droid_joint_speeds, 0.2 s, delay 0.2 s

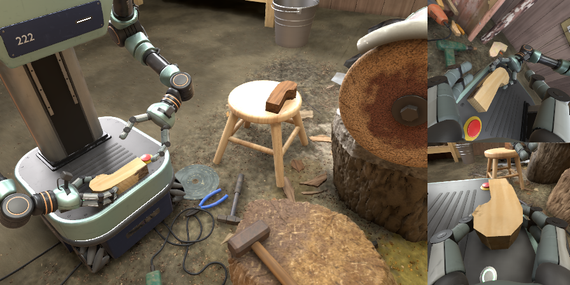R joints -37 5 92 81 -74 -32, 167 -47 276, 9 93 -34, 100 -10 1, 68, tips 0 -43 145, 12 41 146, -12 41 146. L joints -41 13 115 84 -71 34, 218 69 380, 15 -93 -35, -66 -36 66, 92, tips 0 55 146, 12 -54 146, -12 -54 147. Torso joints 284. Camera 850 -280 950, -53 55 -64, 75 66 -5

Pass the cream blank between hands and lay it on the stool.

[-0.17, 0.03, 0.38, -0.06, 0.19, -0.11, 0.58, 0.000, 0.000, 0.000, 0.000, 0.000, 0.000, 0.000, 0.000, 0.000, 0.00, 0.00, 0.00, 0.00, 0.00, 0.00, 0.26, 0.000, 0.000, 0.000, 0.000, 0.000, 0.000, 0.000, 0.000, 0.000, 0.000]
